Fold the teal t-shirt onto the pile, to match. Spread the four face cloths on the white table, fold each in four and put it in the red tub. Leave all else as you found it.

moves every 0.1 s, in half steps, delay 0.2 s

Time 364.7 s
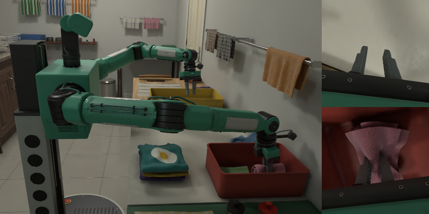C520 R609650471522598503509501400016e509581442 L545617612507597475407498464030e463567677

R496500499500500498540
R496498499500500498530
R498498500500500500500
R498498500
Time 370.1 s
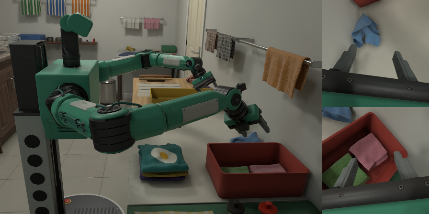C520 R589604462568565534572449454070e471573396 L571608565545565438421561506070e479579664

R511480499500488467500 L526478453491512469500e520518476
R511480499498490467500 L522480456492510467500
R510480501498490467500 L519478459492508467500
R511480499498492468500 L516476461492506467500
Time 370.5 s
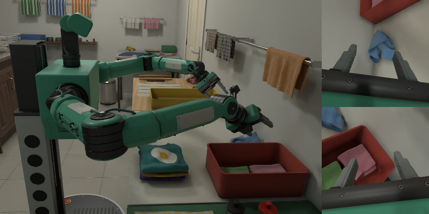C520 R592600462578547541562433460070e468576393 L577603554553550431438578508070e483582659

R511480499498492468500 L518474461492506467500
R509478498498492467500 L518474461494506466500
R507478498496492466500 L518474461494504466500
R505476497496494466500 L516472463494502466500
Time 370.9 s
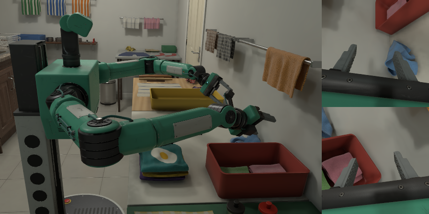C520 R594596461584529545547419465070e466580391 L581599546559532426459591507070e486586655

R502476499496494466500 L514472462494500467500
R500476500494494467500 L511470464494500467500
R500474500494494466500 L509472463494500466500
R498476500494494466500 L508472469494498466500
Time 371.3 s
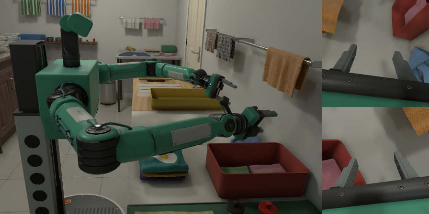C520 R596591460587509549527409470070e465584390 L585593537564514425483598504070e489590650

R499478498494496467500 L507472471494496467500
R497476497494498467500 L506470475496494468500
R497478497494498467500e507540506 L503472478496492468500
R497480497493498469500 L503476480495492472500
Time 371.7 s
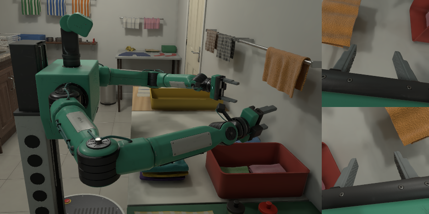C520 R596587460585491552505403475070e466593390 L587588530567496426506600501070e492608641

R496482499496498476500 L502482486495494478500
R498486501496498483500 L500484492498496483500
R497490503 L497490497
L498496501499500498500
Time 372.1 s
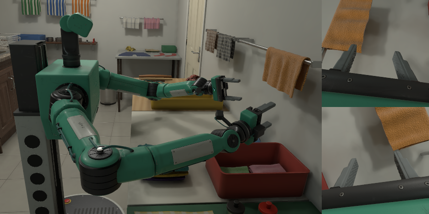C520 R596584459581478554488403478070e466597391 L588584526568483429523597500070e492620632

hold
L498498501
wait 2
R497496503 L495498503
L495498505
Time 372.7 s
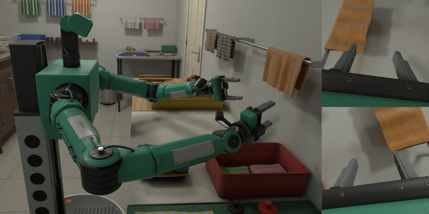C520 R596584459581477554487403479070e467597391 L588584526568482429524597499070e492621632

hold
hold
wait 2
L493496494500502498500
L485496480501508494500
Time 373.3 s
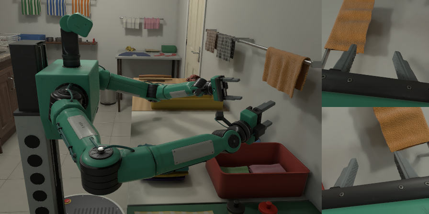C520 R596583459581477554487403479070e467597391 L588584527568482429524597499070e492621632

L476496463500512492500
L469496453499516489500
L464492447499520487500
L461490449498520485500e516460487
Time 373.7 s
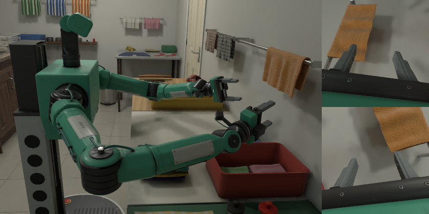C520 R596583459581477554487403479070e467597391 L584583519561479424529596497070e493618631

L463490451494516482500e514460487
L472490458490510481500e517450482
L483486471488504481500e517444482
L492484483488498481500e515442483
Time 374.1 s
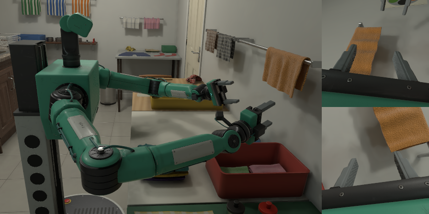C520 R596583459581477554487403479070e467597391 L578581509549469418540591489070e496610628

L504486499488490482500e513444483
L519488513488480482500e511446480
L530490526489472485500e509450482
L538490537491468485500e506450483
